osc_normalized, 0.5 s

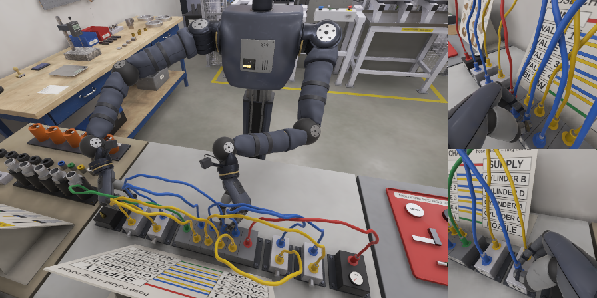R 662 -297 86, -9 62 -78, 100 6 -6, 1, tips 15 36 124, 16 58 125, 7 45 63, -10 43 56, -22 42 51. L 660 3 81, 52 -27 -81, -43 -90 3, 1, tips 14 -35 125, 16 -57 126, 7 -45 62, -10 -43 56, -22 -42 51. Base. Camera 940 94 674, -69 -20 -70, -24 97 -4

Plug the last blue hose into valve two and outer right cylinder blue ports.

[0.000, 0.000, 0.000, 0.000, 0.000, 0.000, 1.00, 0.003, 0.049, -0.022, 0.011, -0.056, -0.030, 0.000, 0.000, 0.000, 0.000, 0.000, 0.000, 0.000, 0.000, 0.000, 0.000, 0.000, 0.000, 0.000, 0.000, 0.000, 1.00, 0.007, -0.044, -0.025, 0.010, 0.041, -0.026, 0.000, 0.000, 0.000, 0.000, 0.000, 0.000, 0.000, 0.000, 0.000, 0.000, 0.000, 0.000]
